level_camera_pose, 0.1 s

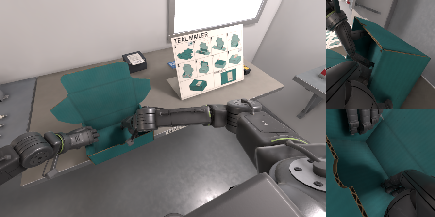R -138 556 343, -3 100 3, -77 -4 63, 81, tips 12 -10 103, 18 89 104, 3 88 106, -11 90 103, -23 88 86. L -289 523 287, -25 86 44, -90 -4 -44, 17, tips 16 -30 102, 18 -60 105, 3 -59 105, -11 -59 102, -23 -61 92. Base. Camera 570, 0 75 66, 100 0 0
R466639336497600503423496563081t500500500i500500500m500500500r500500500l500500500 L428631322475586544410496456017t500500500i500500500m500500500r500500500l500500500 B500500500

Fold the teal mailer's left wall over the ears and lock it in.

R466642336498600501423498563071t500504500m500497502 L427622323482594529410496456028t498511502i500498501m500497500r500497500l500497500
